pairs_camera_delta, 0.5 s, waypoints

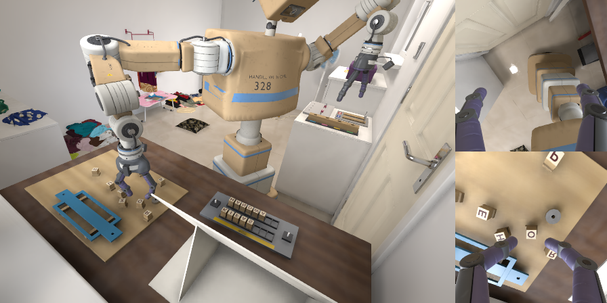R -276 131 648, -10 84 53, 99 13 -3, 39, tips 0 -28 146, 0 28 147. L 466 -210 788, -9 84 54, -84 22 -50, 126, tips 0 75 146, 0 -74 147. Base. Camera 1292, 10 -84 -54

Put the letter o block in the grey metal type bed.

R: position x=+2 y=+1 z=-1 thumb thumb_x=+0 thumb_y=-1 thumb_z=+0 index index_x=+0 index_y=+0 index_z=+0 | L: position x=+2 y=+2 z=-1 rotation rx=+0.1 ry=-0.1 rz=+0.0 | base forward=+0 left=+0 turn_left=+0.0
